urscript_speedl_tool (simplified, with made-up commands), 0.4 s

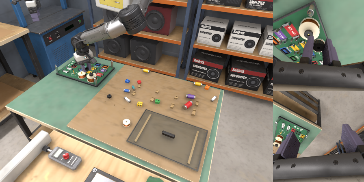R -656 446 1255, 0 100 0, -32 0 95, 94. L -296 627 922, 0 100 0, -84 0 -55, 23. Base. Camera 744, 0 66 75, 100 0 0

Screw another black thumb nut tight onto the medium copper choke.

right: speedl(in_tool([0.000, 0.000, 0.000, 0.00, 0.00, 0.00]), a=5)
right: rq_move(0)
left: speedl(in_tool([-0.153, 0.025, 0.056, 0.00, 0.01, -0.36]), a=5)
left: rq_move(254)
set_base([0.000, 0.000, 0.000])
